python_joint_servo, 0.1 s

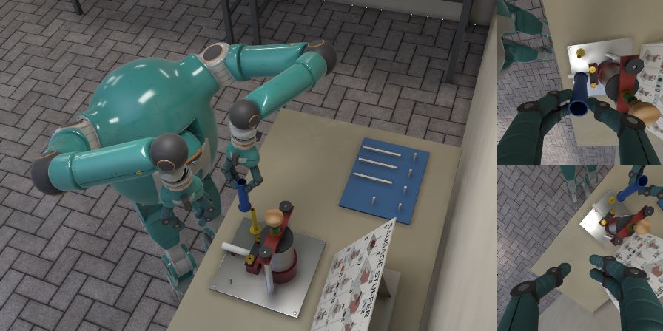R joints 134 54 -87 69 122 -108 -28, 490 -153 449, -1 0 -100, 27 96 0, 27, tips 0 -22 145, 12 22 147, -12 21 147. L joints 112 57 -68 114 -68 86 103, 381 51 296, 2 -17 -99, 94 34 -4, 18, tips 0 18 145, 12 -17 147, -12 -17 146. Torso joints 467. Base. Camera 1176 -390 1463, -55 32 -77, 60 79 -10
right.servo_j([2.339, 0.946, -1.513, 1.209, 2.123, -1.893, -0.483])
right.gripper.move(0.027)
right.move_thumb(0.000, -0.022, 0.145)
right.move_index(0.012, 0.022, 0.147)
right.move_middle(-0.012, 0.021, 0.147)
left.servo_j([1.954, 0.999, -1.192, 1.987, -1.194, 1.493, 1.806])
left.gripper.move(0.018)
left.move_thumb(0.000, 0.018, 0.145)
left.move_index(0.012, -0.017, 0.147)
left.move_middle(-0.012, -0.017, 0.146)
torso.move(0.467)
base.move(0.000, 0.000, 0.000)

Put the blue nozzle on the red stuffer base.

right.servo_j([2.340, 0.947, -1.512, 1.209, 2.124, -1.894, -0.482])
right.move_thumb(0.000, -0.023, 0.145)
right.move_index(0.012, 0.021, 0.147)
right.move_middle(-0.012, 0.022, 0.147)
left.servo_j([1.917, 0.873, -1.242, 1.903, -1.281, 1.444, 1.718])
left.gripper.move(0.003)
left.move_thumb(0.000, 0.007, 0.142)
left.move_index(0.012, -0.009, 0.144)
left.move_middle(-0.012, -0.009, 0.144)
